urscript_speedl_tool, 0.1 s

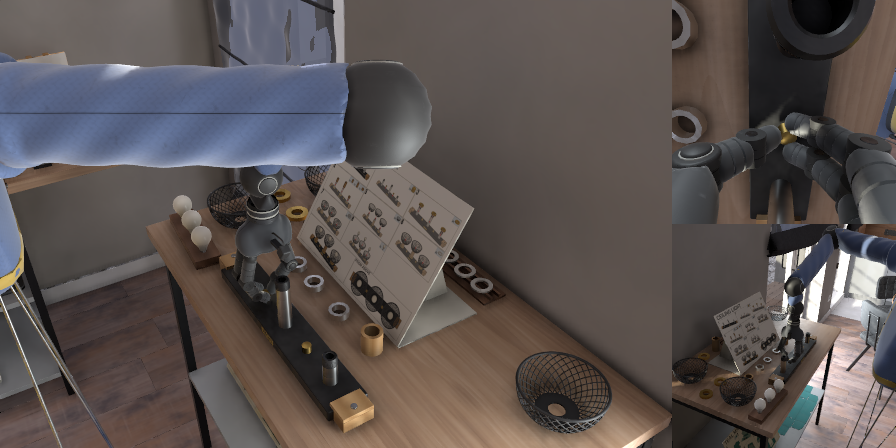R -154 824 1011, -5 100 4, -85 -2 -52, 2, tips 0 -14 176, 15 10 177, -15 10 176. Base. Camera 877, -1 55 83, 100 2 0

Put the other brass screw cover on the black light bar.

speedl(in_tool([-0.004, -0.002, -0.075, 0.00, 0.00, 0.00]), a=5)
rq_move(255)
set_thumb([0.000, 0.000, 0.000])
set_index([0.000, 0.000, 0.000])
set_middle([0.000, 0.000, 0.000])
set_base([0.000, 0.000, 0.00])
